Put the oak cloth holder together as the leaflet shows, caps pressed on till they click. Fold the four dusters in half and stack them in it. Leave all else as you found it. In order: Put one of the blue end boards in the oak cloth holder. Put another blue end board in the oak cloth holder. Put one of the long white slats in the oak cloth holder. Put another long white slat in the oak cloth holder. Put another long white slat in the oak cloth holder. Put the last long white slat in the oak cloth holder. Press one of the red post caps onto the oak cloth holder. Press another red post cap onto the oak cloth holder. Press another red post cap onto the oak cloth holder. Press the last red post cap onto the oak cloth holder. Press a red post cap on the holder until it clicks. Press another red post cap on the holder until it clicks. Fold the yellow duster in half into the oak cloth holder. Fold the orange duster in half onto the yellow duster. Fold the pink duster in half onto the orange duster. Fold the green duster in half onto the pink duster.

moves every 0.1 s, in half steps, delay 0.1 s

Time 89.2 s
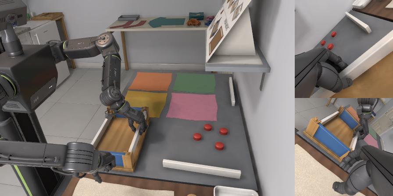C532 R455646377500600500526500597033t512516604i520562606m506562605r491534555l482532550e379591360 L480663446504600500402504518009t513472604i520451606m505450605r491464547l482465543e446587519

L499518502e503530503
L499518502t503483494m499508496e501522498
L499520502e501520493
L499516502
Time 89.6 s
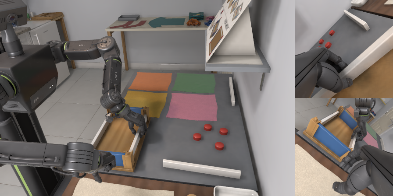C532 R455646377500600500526500597033t512516604i520562606m506562605r491534555l482532550e379591360 L480666446504600500402504518009t513472604i520451606m505450605r491464547l482465543e447592520

L499514502
L497510503
L497506503
hold
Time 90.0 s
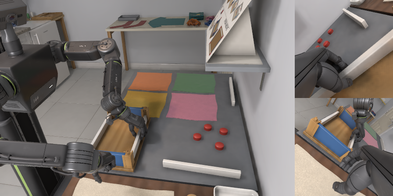C532 R455646376500600500526500597033t512516604i520562606m506562605r491534555l482532550e379591360 L480669446505600500402504518009t513472604i520451606m505450605r491464547l482465543e447594519

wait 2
Lt501491497i499506498m500504498
Lt500501500i500501500m500501500
Li500499500m500499500
Lt500501500i500498500m500498500
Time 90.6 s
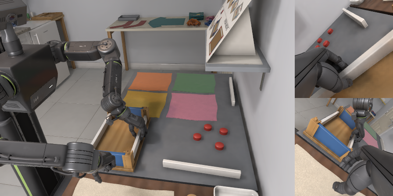C532 R455646377500600500526500597033t512516604i520562606m506562605r491534555l482532550e379591360 L480669446505600500402504518010t513473604i520451606m505450605r491464547l482465543e447594519

Lt500501500i500498500m500498500
Lt500502500i500497500m500497500
L499500502t500508500i500491500m500492500r500500501l500501503
Li500491500m500492500r500502505
Lr500501504l500502505
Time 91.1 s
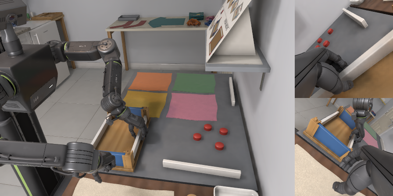C532 R455646377500600500526500597033t512516604i520562606m506562605r491534555l482532550e379591360 L480669446505600500402504517022t512478605i520444606m505444605r491464548l482466544e447594519

Lt500502500l500501503
Lr500501503
Ll501500501
Lr500501503l501500501
Ll501500501
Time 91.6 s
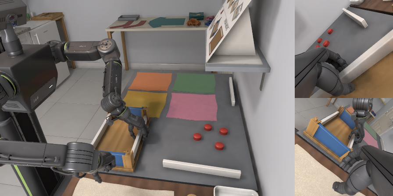C532 R455646377500600500526500597033t512516604i520562606m506562605r491534555l482532550e379591360 L480669446505600500402504518030t512482605i520439606m505440605r491466553l481467547e447594519

Ll500500501
Lr500500501l500500501
Ll500500501
hold
L499488502
L499470502
L497446503
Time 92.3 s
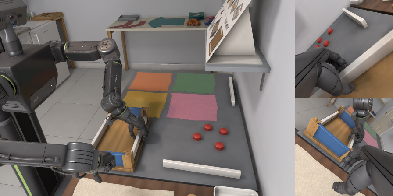C532 R455646377500600500526500597033t512516604i520562606m506562605r491534555l482532550e379591360 L480669446505600500402504518030t512482605i520439606m505440605r491467555l482467549e447594519

L499422504
L507412516e497446523
L517418537
L530438558500502500500
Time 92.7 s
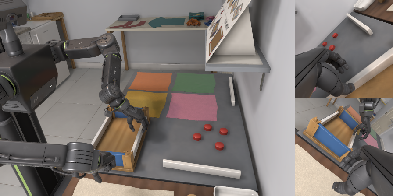C532 R455646377500600500526500597033t512516604i520562606m506562605r491534555l482532550e379591360 L480657447505600500402505517030t512482605i520439606m505440605r491467555l482467549e447587522

L541464577498502499500
L545484588500502497500
L549494593500502497500e497496577
L549496593500504497500e494498575
